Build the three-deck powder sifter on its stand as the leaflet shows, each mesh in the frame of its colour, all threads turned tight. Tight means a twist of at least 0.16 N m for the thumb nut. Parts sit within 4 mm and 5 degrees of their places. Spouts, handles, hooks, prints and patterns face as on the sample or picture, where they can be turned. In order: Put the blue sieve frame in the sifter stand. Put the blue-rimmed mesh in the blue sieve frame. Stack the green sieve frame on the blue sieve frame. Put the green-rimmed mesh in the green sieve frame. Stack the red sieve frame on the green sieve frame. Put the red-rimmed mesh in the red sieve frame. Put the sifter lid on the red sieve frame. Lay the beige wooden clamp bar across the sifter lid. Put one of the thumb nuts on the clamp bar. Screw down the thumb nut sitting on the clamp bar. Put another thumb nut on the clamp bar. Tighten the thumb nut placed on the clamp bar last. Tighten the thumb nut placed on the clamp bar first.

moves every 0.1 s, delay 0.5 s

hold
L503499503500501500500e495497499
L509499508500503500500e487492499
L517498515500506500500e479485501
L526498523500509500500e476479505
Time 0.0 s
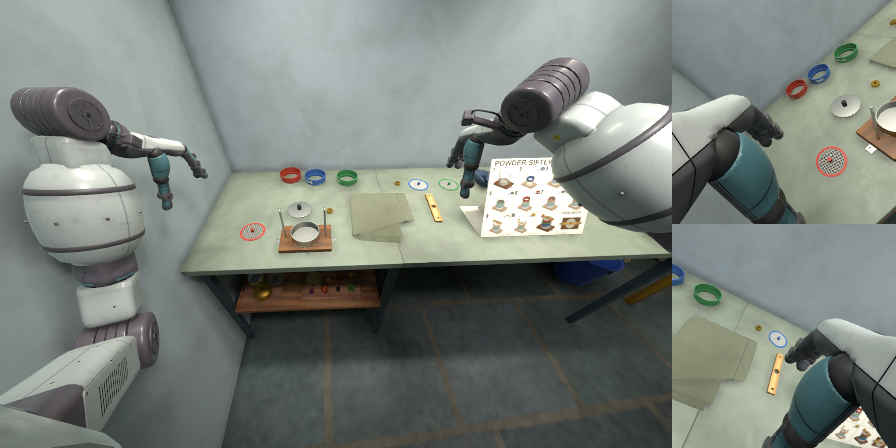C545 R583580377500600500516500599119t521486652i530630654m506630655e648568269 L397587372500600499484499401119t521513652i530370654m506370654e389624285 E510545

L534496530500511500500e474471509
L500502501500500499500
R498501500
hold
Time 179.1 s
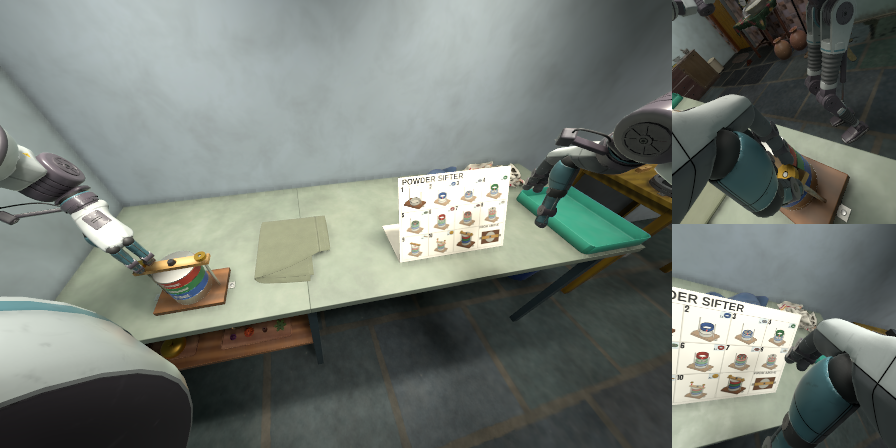C545 R618580351500600500541500591119t521486652i530630654m506630655e654568230 L366621335500600501409500542016t529462653i531421655m505429654e353480284 E525545

L500493499500510500500t494511501i499490500m501485500
L503489501500512500500m502483500
L517481503500509500500t496504500i500497500m501492501
L534477506t498501500m500498501
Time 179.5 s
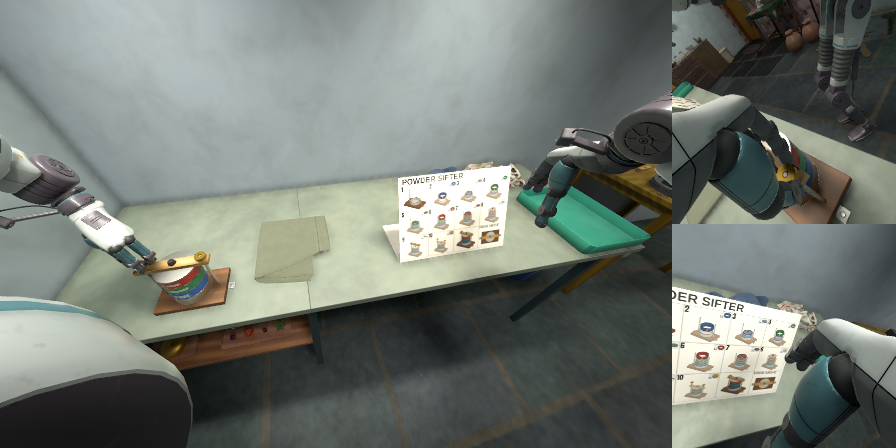C545 R618580351500600500541500591119t521486652i530630654m506630655e654568230 L366621335500600501406500535020t529464652i531419655m504427654e353479283 E525545

L548482507i500501500
L555492509t499500500
L557499510
L555502511
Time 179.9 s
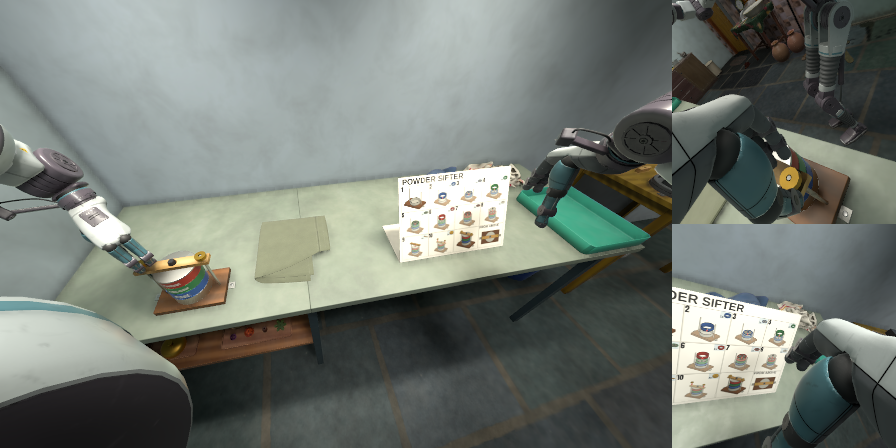C545 R618580351500600500541500591119t521486652i530630654m506630655e654568230 L367618335501600501412500547044t524474653i530409655m506410654e354478283 E525545

L546511509
L534520507
L518523504500500499500
L506519501
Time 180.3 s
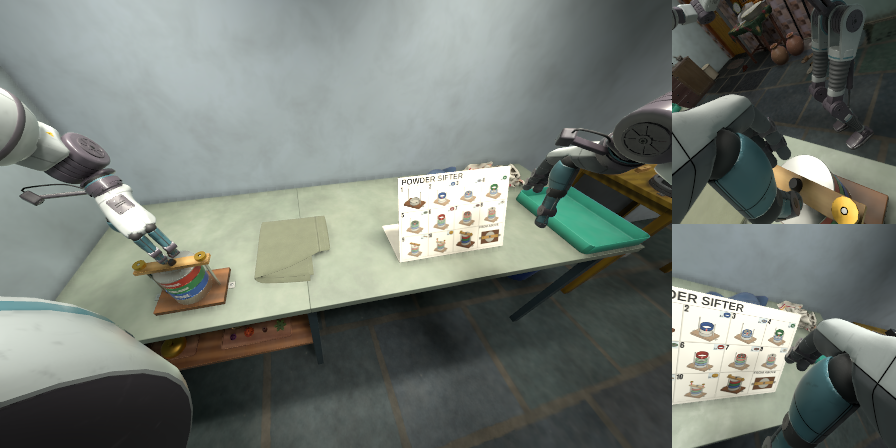C545 R618580351500600500541500591119t521486652i530630654m506630655e653568230 L386612339500600501412500548043t522474653i530410655m505410655e358473285 E525545

L500510500
hold
hold
L500500500
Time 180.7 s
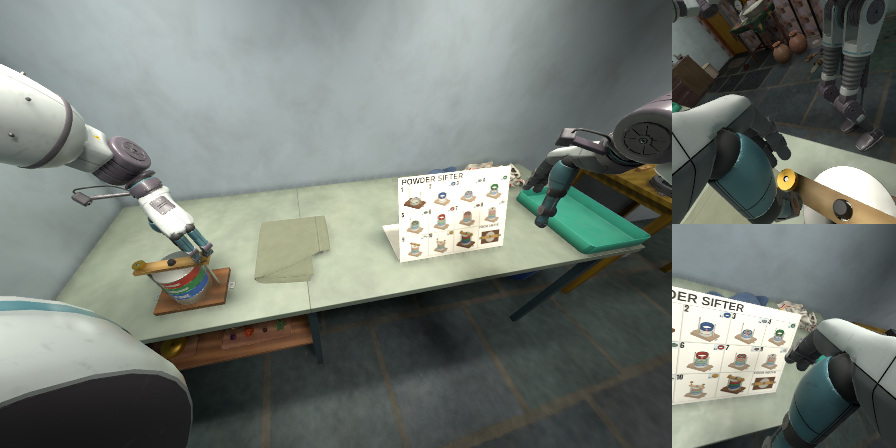C545 R618580351500600500541500591119t521486652i530630654m506630655e654568230 L403617342500600500412500548043t522474653i530410655m505410655e361475292 E525545

hold
hold
hold
L500500501
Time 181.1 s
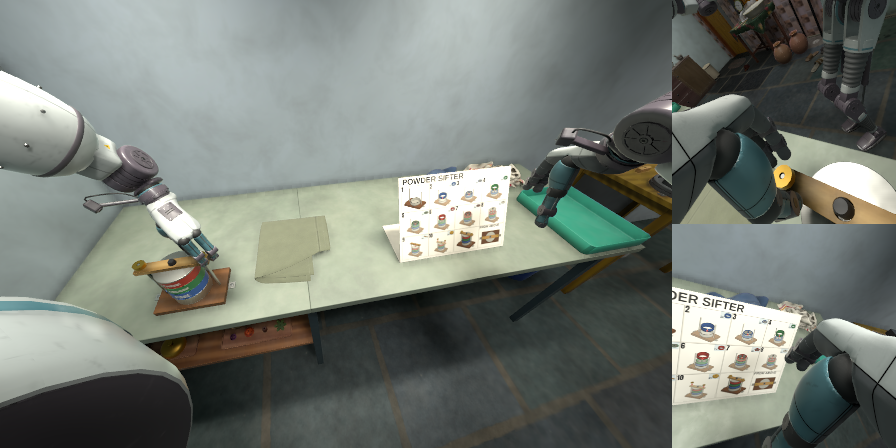C545 R618580351500600500541500591119t521486652i530630654m506630655e654568230 L404621342500600500412500548043t522474653i530410655m505410655e360479295 E525545

hold
hold
hold
L500499500t500497500i500505500m500504500
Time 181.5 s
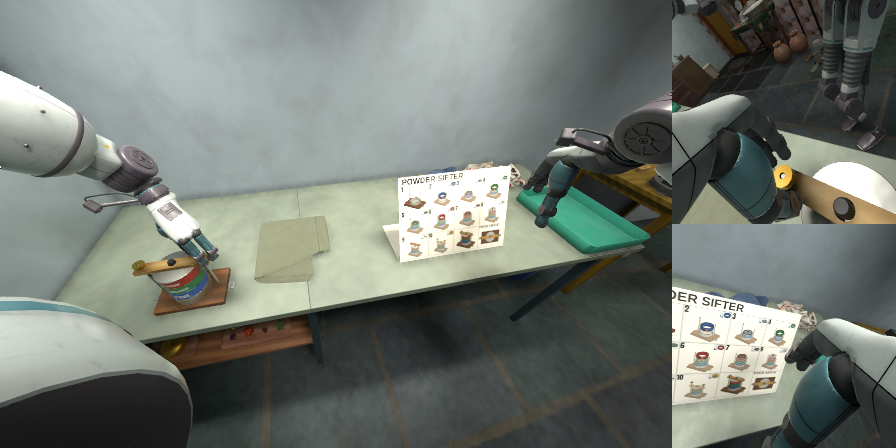C545 R618580351500600500541500591119t521486652i530630654m506630655e654568230 L403621342500600500412500548043t522474653i530410655m505410655e360479295 E525545

L501499501500501500500t500495500i500506500m500505500
L501499501500502500500i500506500m500505500
L501500500500502500500t499496500i500506500m500505500
L500500500500503500500t499496500i500506500m500505500
L500500500500504500500t500496500i500507500m500505500
L500500500500507500500t500496500i500507500m500506500
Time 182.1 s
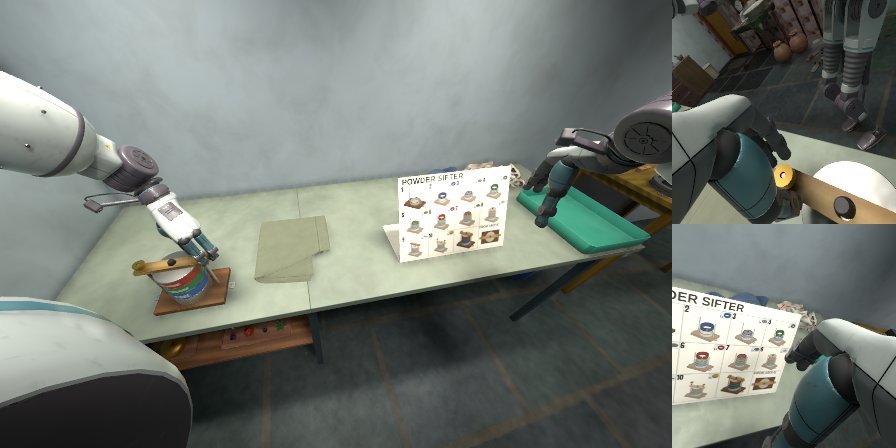C545 R618580351500600500541500591119t521486652i530630654m506630655e654568230 L404621342500600500412500548042t522474653i530411655m505411655e360479295 E525545

L500500500500512501500t500496500i500501499m500506500
L499500501500524501500t500496500m500506500
L499500502500536500500t500501500m500506500
L499501502500542500500t500494498i499509498m501502498e516505525
